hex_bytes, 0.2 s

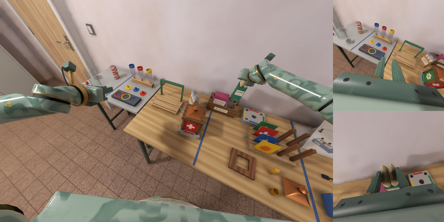R 449 348 542, 37 60 71, 88 0 -47, 39. L -258 299 388, 17 49 86, 98 0 -19, 19. Base. Head 6 49. Camera 629, 0 75 66, 100 0 0

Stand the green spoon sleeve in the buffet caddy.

6E08088D1800800800B03800800800800800800D32800800800800800
